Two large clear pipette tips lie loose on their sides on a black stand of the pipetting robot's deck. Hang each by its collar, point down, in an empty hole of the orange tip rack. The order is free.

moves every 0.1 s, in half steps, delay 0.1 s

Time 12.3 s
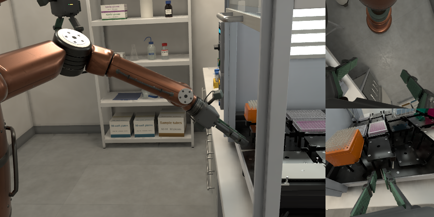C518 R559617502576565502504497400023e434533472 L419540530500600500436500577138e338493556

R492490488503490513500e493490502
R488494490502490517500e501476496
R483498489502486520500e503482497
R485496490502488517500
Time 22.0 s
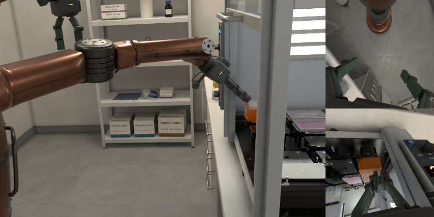C518 R568588532571569517476500597012e453537462 L419540530500600500436500577138e338493556

R494496498
R485494493502502501500
R471494484513514503500
R459498471530532504512
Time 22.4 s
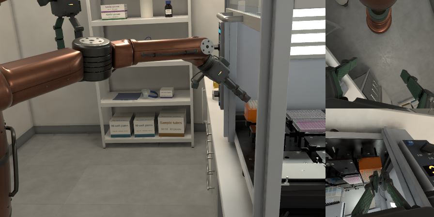C518 R567587531570569517478498597012e448535465 L419540530500600500436500577138e338493556

R453508459553560508500
R455518450572582507500
R461528447585594507500
R468532445590600504500
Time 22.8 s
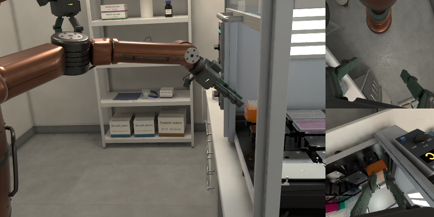C518 R559590524574566513518462591024e432535473 L419540530500600500436500577138e338493556

R473536444592600501500
R478540445593598497500
R483544445595596495500
R486544447597594492500
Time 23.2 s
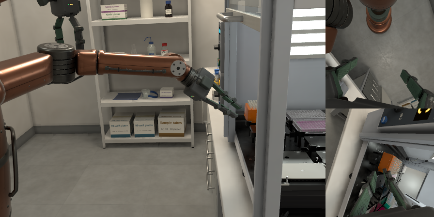C518 R555596514579562505556426536024e421543477 L419540530500600500436500577138e338493556

R489544447597590489500e474534507
R492544450595586488500e482512503
R497540451594582484500e493496502
R498540452592578482500e499504502
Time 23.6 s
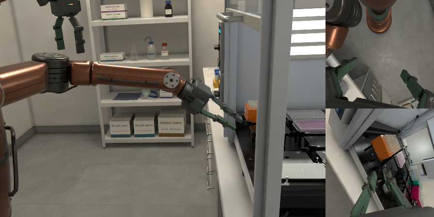C518 R554604506583556496551422463024e417546477 L419540530500600500436500577138e338493556

R501542454592576482500e501510498
R504542454592574480500e507518498
R508540452593572478500e511526496
R514536452597572473500e512536495
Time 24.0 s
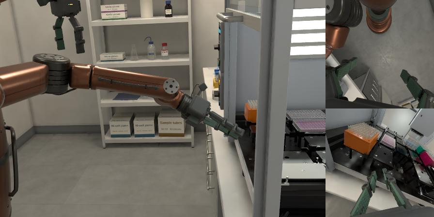C518 R555611498585551488516453413024e418549477 L419540530500600500436500577138e338493556

R518532456594566474500e514540493
R518524466573550480500e515536494
R513516477546530488500e511524496
R507506488522514495500e507512498
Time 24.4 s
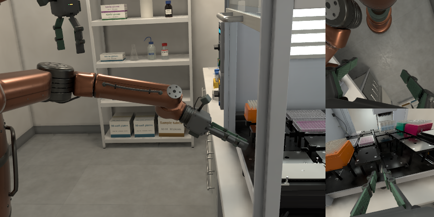C518 R557615492587547484485494401024e420554476 L419540530500600500436500577138e338493556

R502502494e503506500
Re500502500
hold
hold
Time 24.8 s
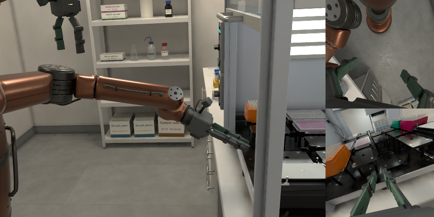C518 R558616491587547483481500402024e420555476 L419540530500600500436500577138e338493556

R506500502
R512502505
R526506506
R536510506
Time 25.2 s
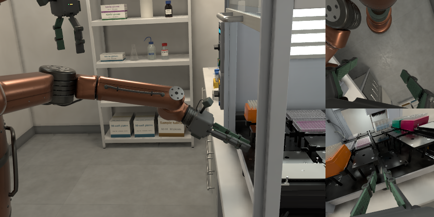C518 R560616492587547483481500402024e422556475 L419540530500600500436500577138e338493556

R545512506
R542514503
R534514500
R524512499500500500500
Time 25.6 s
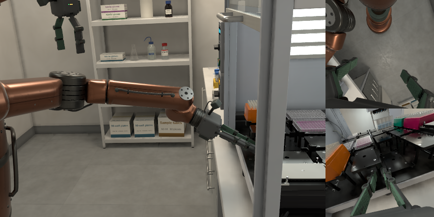C518 R567619493587547483481500402024e430560472 L419540530500600500436500577138e338493556

hold
R506502499
hold
hold
R500504500
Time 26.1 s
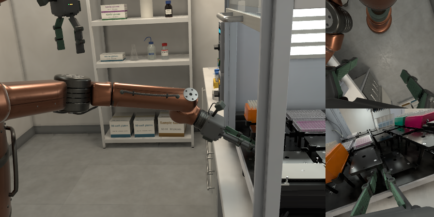C518 R569620493587547483480500402024e432561471 L419540530500600500436500577138e338493556

R500508500
R499508502
R497504500
R493502502
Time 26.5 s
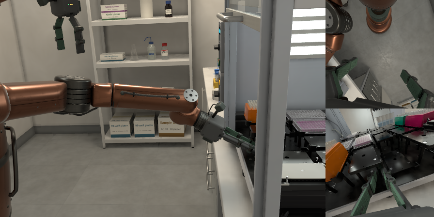C518 R569621493587547483481500402024e433562471 L419540530500600500436500577138e338493556

R487502503
R481502505
R475502508
R473502511
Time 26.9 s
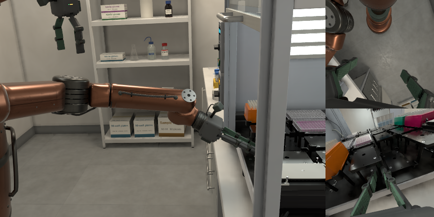C518 R566621493587547483481500402024e430562472 L419540530500600500436500577138e338493556

R473502511
R476502507
R481498508
R487498503
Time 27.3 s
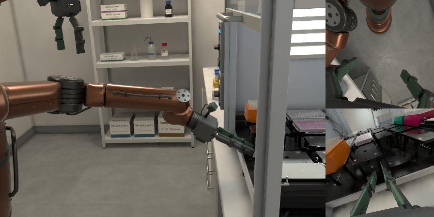C518 R562621495587547483481500402024e426562473 L419540530500600500436500577138e338493556

hold
hold
hold
hold
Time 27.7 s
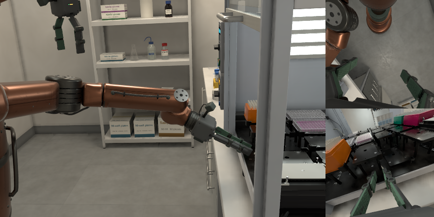C518 R561621495587547483480500402024e425562474 L419540530500600500436500577138e338493556

hold
hold
hold
hold
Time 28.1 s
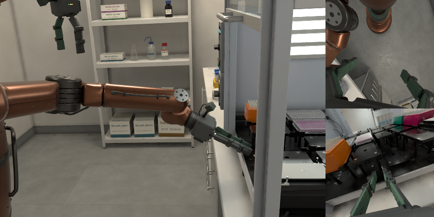C518 R561621495587547483481500402024e425562474 L419540530500600500436500577138e338493556

hold
hold
hold
hold
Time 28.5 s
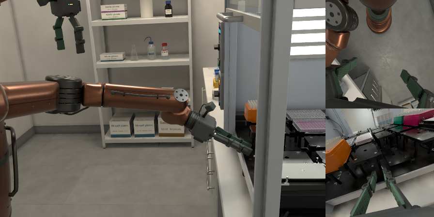C518 R561621495587547483481500402024e425562474 L419540530500600500436500577138e338493556

hold
hold
hold
hold
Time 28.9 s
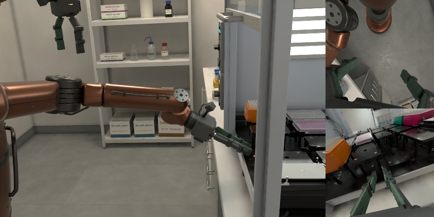C518 R561621495587547483481500402024e426562474 L419540530500600500436500577138e338493556

R503494497
R507490495
R516488493
R524490493
R531494494
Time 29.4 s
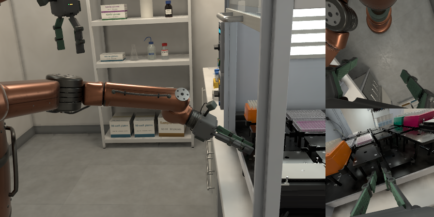C518 R563620495587547483480500402024e426561474 L419540530500600500436500577138e338493556

R534498494
R529502496
R521504497
hold
